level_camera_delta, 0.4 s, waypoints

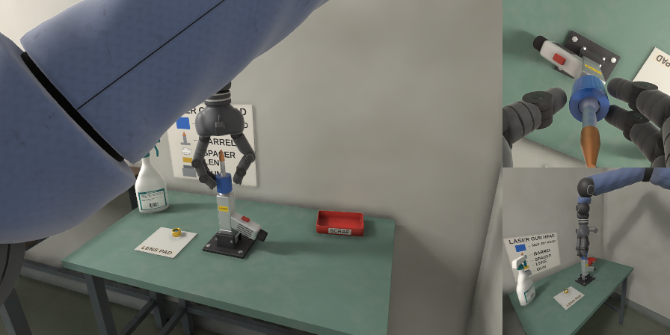R -84 330 794, -1 100 1, -100 0 -3, 39, tips 0 -31 177, 15 30 178, -15 29 178. Base. Camera 525, -2 36 93, 100 6 0

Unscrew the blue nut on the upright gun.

R499500499500588500500t500500500i500499500m500500500
